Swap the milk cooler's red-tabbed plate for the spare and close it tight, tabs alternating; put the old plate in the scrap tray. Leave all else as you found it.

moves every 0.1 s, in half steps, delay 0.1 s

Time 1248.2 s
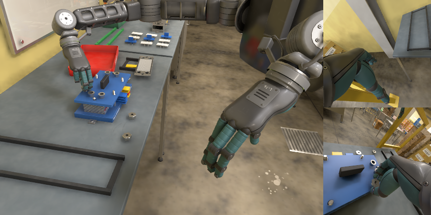C534 R439609443500600499553499415026t515525624i524566625m507565625r489543556e493556515 L539576331501600500585499553096t515512623i521394624m504394625r488393622e634569310

R505502505502598498500i500503500m500504500
R504502502500596498500t500499500e535480576
R502500498498588500500i500501501m500502500r500499504
R500500500500580500500t500500501r501498506
R502500502500574500500i500501501r501497507
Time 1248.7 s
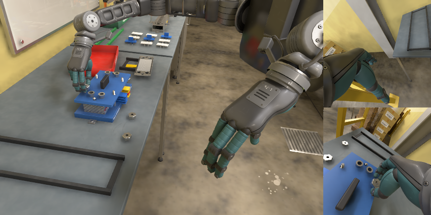C534 R439610443500600500476500403032t515522623i524570625m507570625r489542556e501553534 L539576331501600500585499553096t515512623i521394624m504394625r487393622e634569310

R502500500500574500500i500501500r500499506
R502502498500574500500r500500504
R500500498500576500500e497508494
R500500498502584500500r500500501e490520481
R498500500502596500500t500501500i500498500m500499500r500500501
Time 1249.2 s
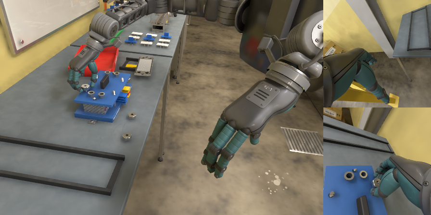C534 R439610443500600500420500440033t515523624i524571626m507571625r490540565e503552537 L539576331501600500585499553096t515512623i521394624m504394625r488393622e634569310

R498500500500578500500t500505500i500495500m500495500
Ri500494500
R500502502502508500500t500505500i500494500m500495500
Rt500504500i500494500m500500499
Rt500503499i500498499m500497499
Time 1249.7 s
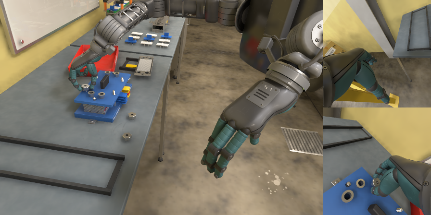C534 R439609443499600500401499486025t515527624i524566626m507568626r490540566e499555531 L539576331501600500585499552096t515512623i521394624m504394625r488393622e634569310

Rt501510497i499495498m499493498r500500498
Rt502517495i498492497m499490497r500500497
R500500500t501513497i499493498m500492498
R500500500500492500500t501513497i499492498m500492497r500500497
R500500500498454500500r500500497
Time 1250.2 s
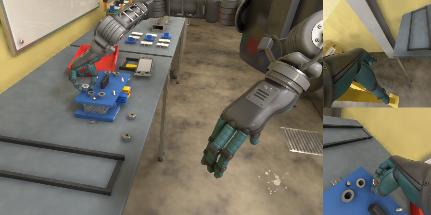C534 R439610443500600500401500486022t515529624i524565625m506567625r490540563e499555531 L539576331501600500585499553096t515512623i521394624m504394625r488393622e634569310

R502498500498418498500t501514496e521490538
R500498502498410500500t501515496r500500497
R500498500498418500500t501517495i498491497m500491497
R500498500498422500500t501519494i498490497m500490496r500501497
R498496498498424500500
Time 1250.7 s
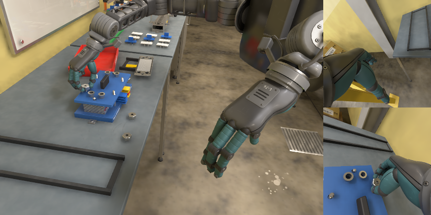C534 R439610443500600500427500432022t515528624i524564625m506566625r490541559e503554538 L539576331501600500585499553096t515512623i521394624m504394625r488393622e634569310

R498496498498424502500r500501498e488502481
R498494498498422502500m500491497r500501498
R498492498498416500500e479524458
R498492496498410500500e470532437
R498492496500400500500
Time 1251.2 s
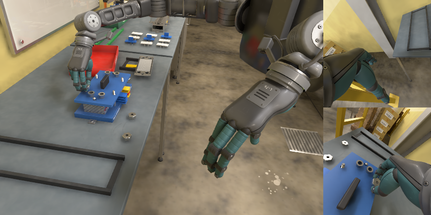C534 R439610443500600500490500400022t516528624i523564625m506566625r490542556e500557532 L539576331501600500585499553096t515512623i521394624m504394625r488393622e633569310

R498490496500398502500
R497490494498430500500
hold
R500490496500494500500
Rt498520494r500501500
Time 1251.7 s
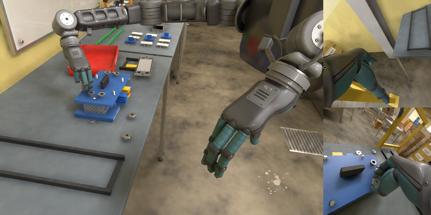C534 R439610443501600499553499415022t517528624i523564625m506565625r490542556e494561515 L539576331501600500585499552096t515512623i521394624m504394625r488393622e634569310

Rt498516495i499493498m500494498
Rt499506498i500497499m500498499
R498492496500498500500t500499500i500501500m500501500r500499500
R498496496t500497500i500503500m500503500
R500502498502504502500t500501500i500501500m500501500
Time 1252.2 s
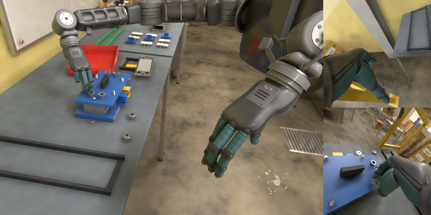C534 R439609443501600499554499416024t517526624i524564625m506565625r490543556e493561515 L539576331501600500585499553096t515512623i521394624m504394625r488393622e634569310

R502506500504540500500t500499500i500502500m500503500
R502506502502580500500t500497500i500505500m500504500r500499502e526492582
R502504504500598500500t499497500r500499505
R502500502500596500500t498498499r500500507
R502500498500590500500t499500500r500500506
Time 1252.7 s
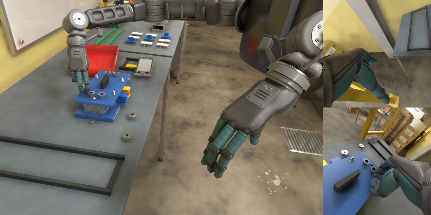C534 R439610443500600500510500401033t517522625i524570625m506570625r490541558e498559528 L539576331501600500585499552096t515512623i521394624m504394625r488393622e634569310

R502500498498584500500t499501500r500499505
R502500500498580500500
R500500502500578498500r500499502
R500500500500578498500
R500500498500580500500r500500501e497518492
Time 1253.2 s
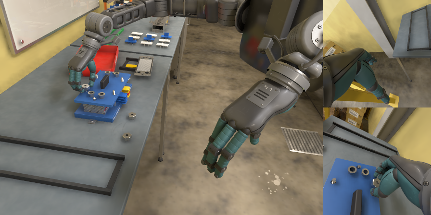C534 R439610443500600500438500422034t515522625i524571625m506571625r490540565e503556538 L539576331501600500585499553096t515512623i521394624m504394625r488393622e634569310

R502500498502590500500e489538473
R500502500502598500500t500505500i500495500m500495500
R498500498500568502500t500506500
R498500498500528502500i500495500m500495500
Rt500505500i500495500m500500499
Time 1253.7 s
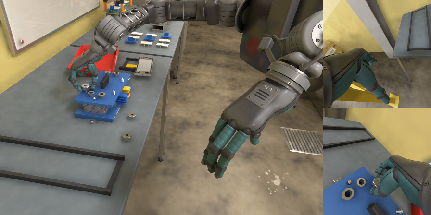C534 R439610442499600499401499484027t515526625i524568625m506568626r490540566e500562532 L539576331501600500585499553096t515512623i521394624m504394625r488393622e634569310

Rt500500499i500495500
Rt500503499i500499499m500497499
Rt500510497i499496498m500493498r500500498
R500500502t501516496i499494498m500491498r500500497
hold
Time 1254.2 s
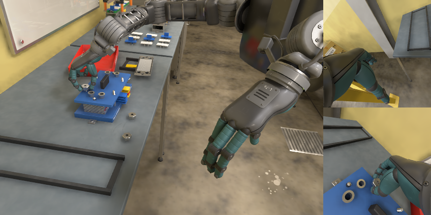C534 R439610443499600499401499487023t515528624i524565625m506567625r490540566e500562531 L539576331501600500585499553096t515512623i521394624m504394625r488393622e634569310

Rt501513497r500500497
R500498504r500500497
Rt501514496
Ri498493498m499491497r500500497
Rt500516495i498492497m499490496
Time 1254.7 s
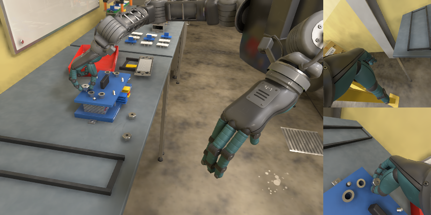C534 R439609443499600499401499486022t516529624i524564625m507567626r490540561e500562531 L539576331501600500585499553096t515512623i521394624m504394625r488393622e634569310

Rt500518494i498491497m499489496r500501497
R498500504502482500500
R500498504500442498500r500501498
R500498504500414498500r500501499
R498498504498410500500e516484530
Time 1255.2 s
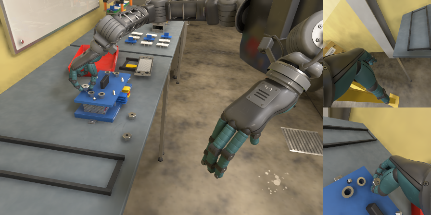C534 R439610443500600500405500469021t517530624i524564625m506567625r490541557e502562534 L539576331501600500585499552096t515512623i521394624m504394625r487393622e634569310

R498498504498414502500
R496496502498418500500r500501499
R496494502498418500500
R496494500498418500500
R496494500498414500500
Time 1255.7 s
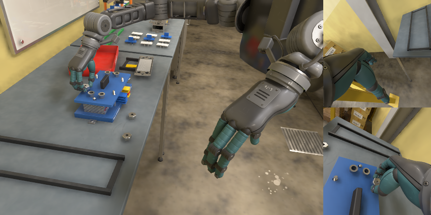C534 R440610443500600501455501411021t517530624i524564625m506567625r490543556e503560537 L539576331501600500585499553096t515512623i521394624m504394625r488393622e634569310

R494492499498408500500t498518495
R494490499498400500500e464506422
R494490497496394500500
R496488497496418500500
R497488494498460500500t497518494
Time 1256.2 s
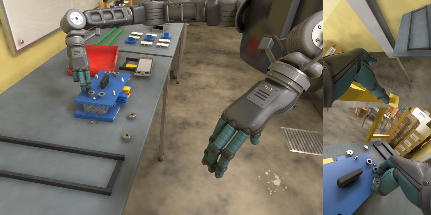C534 R439610444501600500538500408021t517529624i524564625m506566625r490543556e495563520 L539576331501600500585499553096t515512623i521394624m504394625r488393622e633569310

R498494496
hold
hold
R497482492498504502500
R496458486498512502500
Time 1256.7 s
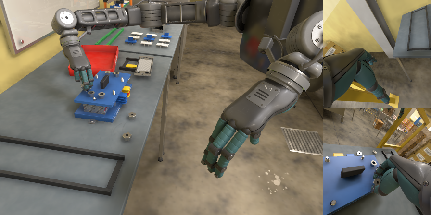C534 R439609444501600500554500416021t516529624i524563625m506566625r490543556e494563515 L539576331501600500585499552096t515512623i521394624m504394625r488393622e633569310

R492450463500532500500i499494498
R486464435500556500500
R487482421500570500500m500488495
R487494421500576500500e498490500
R487504425500578500500
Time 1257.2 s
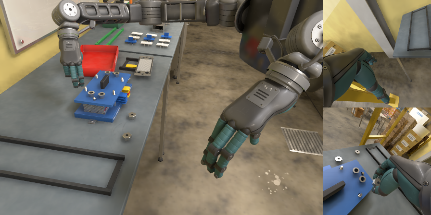C534 R437600432500600500520500402021t513529624i524562624m506567625r490543556e494561515 L539576331501600500585499553096t515512623i521394624m504394625r488393622e634569310

R488514431500578502500
R491530439500578502500
R492544447498578502500t502519494
R493562461498578502500
R497576472500578500500
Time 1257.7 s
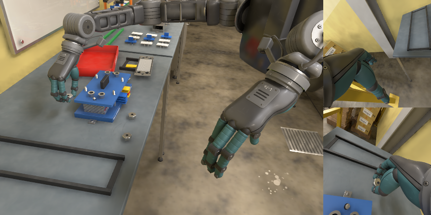C534 R434606415500600500451500413020t513529624i524562624m506567625r490543556e493560512 L539576331501600500585499553096t515512623i521394624m504394625r488393622e634569310

R498580484500570500500
R499578492500558502500e499522472
R500564498500538502500
R500544502500518502500t502518494i499495499
R500524502t501509498i499497500m500494498
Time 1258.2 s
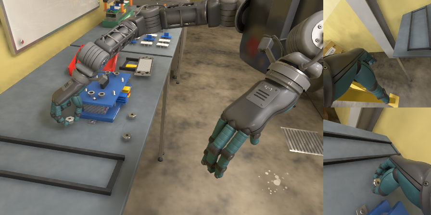C534 R433625410500600499412500453020t514529624i524562624m506567625r490543556e492566506 L539576331501600500585499553096t515512623i521394624m504394625r488393622e633569310

R500510500t500499500i500501500m500501500
Rt499497500i500502500m500502500
Rt499496500i500504500m500504500
Rt500493500i500508500m500507500r500499503
Rt501494500m500505500r500498506
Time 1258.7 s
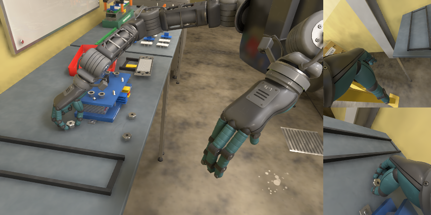C534 R433628410499600500411499455026t514526624i524565625m506569625r490543556e493567505 L539576331501600500585499552096t515512623i521394624m504394625r488393622e633569310

Rt501496500m500502500r500497507
Rt501499500m500499500r500499506
Rr500500504
Rr500500503
Rr500500502
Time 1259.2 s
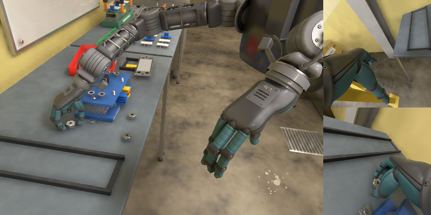C534 R433628411499600500411499455037t514521624i524572625m506573626r490540564e493567505 L539576331501600500585499552096t515512623i521394624m504394625r488393622e633569310

Ri500501501
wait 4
R500500498
hold
hold
hold
R500476500500502500500
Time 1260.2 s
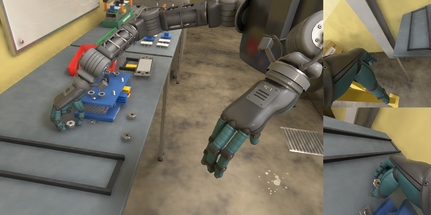C534 R433628410499600500411499455037t515521624i524573626m506573626r490540566e493567505 L539576331501600500585499553096t515512623i521394624m504394625r488393622e633569310

R500448502500504500500
R500420504500510500500
R505410509502518498500
R513410525500524498500e496462515
R521422544500528500500
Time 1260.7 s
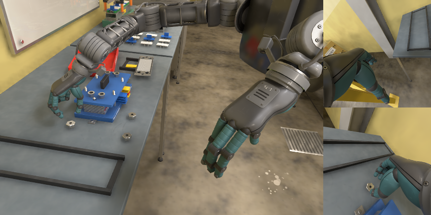C534 R434613411500600500408499462037t515521624i524573626m506573626r490540566e492562506 L539576331501600500585499552096t515512623i521394624m504394625r488393622e633569310

R530444567502532500500
R538464580502534500500
R540482586502532500500
R543494588502532498500
R545500589500530498500
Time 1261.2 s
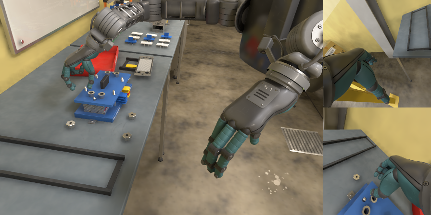C534 R442599429499600500401499489037t515521624i524573626m506573626r490540566e494557520 L539576331501600500585499552096t515512623i521394624m504394625r488393622e633569310

R543502588500528500500e530490569
R538502580502522500500e529488559
R532502565502516498500e526488547
R521504544502510498500
R513506527500506498500
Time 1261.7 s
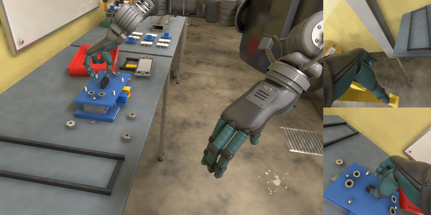C534 R452599450499600500401499512037t515521624i524573626m506573626r490540566e502555536 L539576331501600500585499552096t515512623i521394624m504394625r488393622e634569310

R505504511
hold
R500500500
hold
R500504500t500501500i500498500m500499500
R500522502502500502500t501513497i499492498m500493498r500500499
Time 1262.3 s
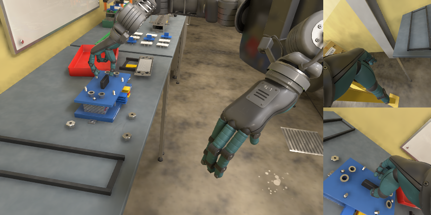C534 R454600454500600500401500514037t515521624i524573626m506573626r490540566e504554539 L539576331501600500585499553096t515512623i521394624m504394625r488393622e633569310

R500540502t500504500i500497500m500497500r500500501
R502544502t502517496i499491498m500492498r500500499
R500534502t500498500i500501500m500500501r500500501
R500518500t500495501i500502500m500501500
R500506500
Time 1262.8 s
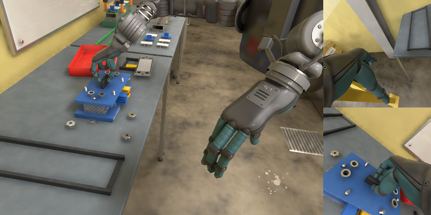C534 R454608454499600501401499514017t516533622i523565624m506566624r490540566e504556539 L539576331501600500585499553096t515512623i521394624m504394625r488393622e633569310

hold
Rt500504500i500496500m500496500
Rt500505500
Rt500505500
Rt500504500i500496500m500496500
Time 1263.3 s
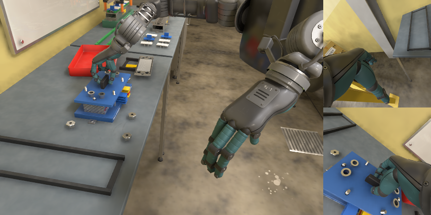C534 R454609454499600501401499514023t515528624i523566625m506566625r490540567e504557539 L539576331501600500585499552096t515512623i521394624m504394625r488393622e633569310

Rt500503500i500496500m500496500
Rt500503500m500496500
Rt500504500i500496500m500496500
Ri500496500m500496500
Rt500504500i500496500m500501500
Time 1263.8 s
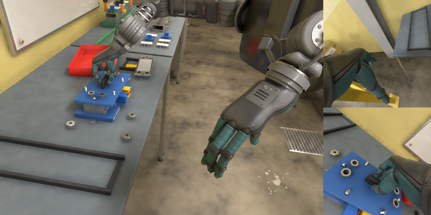C534 R454609454499600501401499514013t515533624i523561625m506561625r490540567e504557539 L539576331501600500585499553096t515512623i521394624m504394625r488393622e633569310

Rt500509497i499496499m500496498r500500499
Rt503530486i498486494m499486493r500500497
Rt507545471i496477488m499477486
Rt508548467i496474486m499475485r500500497
Ri495473486m499474485r500500497
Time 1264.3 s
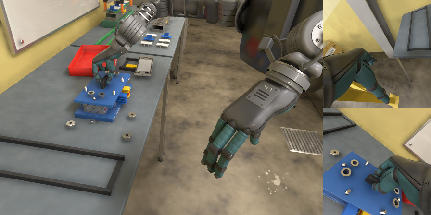C534 R454609454499600501401499514007t516537623i524559625m505559624r490540564e504557539 L539576331501600500585499553096t515512623i521394624m504394625r488393622e633569310

Rr500500497
Rr500500497
R498500500500502500500t508547467r500500497
hold
Rr500501497
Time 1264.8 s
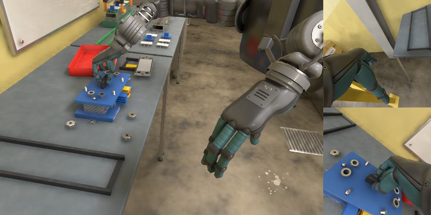C534 R454609454499600501401499515007t515537623i523559625m506559625r490540559e504557539 L539576331501600500585499553096t515512623i521394624m504394625r488393622e633569310

hold
R500496500
R498492500r500501499
R498488500
R498482500
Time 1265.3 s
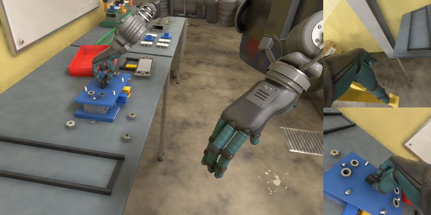C534 R454609454499600501401499515007t515537623i523559625m506559625r490542556e504557539 L539576331501600500585499553096t515512623i521394624m504394625r488393622e633569310

R498476500
R498474498
R498468498
R498466498
R498468498
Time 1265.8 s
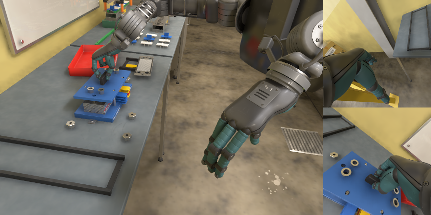C534 R454604454499600501401499515007t515537623i523559625m506559625r490542556e504556539 L539576331501600500585499553096t515512623i521394624m504394625r488393622e633569310

R498474500
R498474500t508546468m498473483r500501499
R496474500
hold
hold
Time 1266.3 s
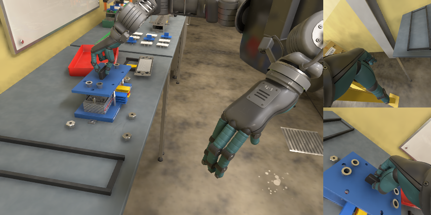C534 R454599454499600501401499515007t516537623i523559625m506559625r490543555e504555539 L539576331501600500585499552096t515512623i521394624m504394625r488393622e633569310

R500494500
hold
R496492500
R482488502
R464484506
